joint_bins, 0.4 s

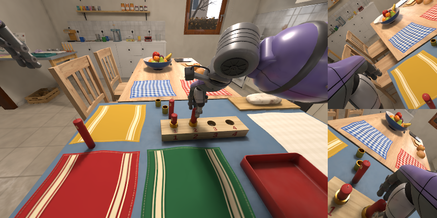R joints 141 48 -85 118 -110 86 -111, 555 -131 103, -2 -1 -100, 100 1 -2, 33, tips 15 23 125, 24 70 126, 6 70 125, -10 40 65. L joints 155 69 -67 110 90 -102 40, 486 302 267, 0 0 -100, -100 0 0, 96, tips 15 12 123, 21 -106 124, 4 -106 125, -13 -107 122. Torso joints 198. Base. Camera 236 -4 333, 82 -4 -57, -5 -100 0

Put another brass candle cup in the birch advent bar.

135 126 133 123 137 134 123 114 128 124 128 128 132 128 128 132 128 128 128 128 128 128 128 128 128 128 128 255 128 128 128 128 128 128 128 128 128 128 128 128 128 128 128 128
